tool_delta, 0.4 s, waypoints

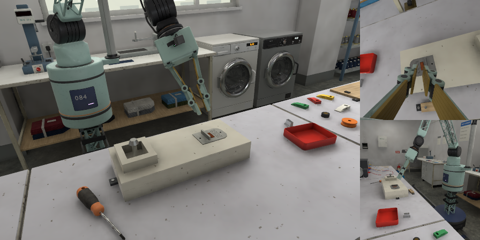R 54 311 709, 35 84 -42, -94 32 -15, 17. Camera 461, -2 45 89, 100 5 0

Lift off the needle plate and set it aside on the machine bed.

R524501514494515469500
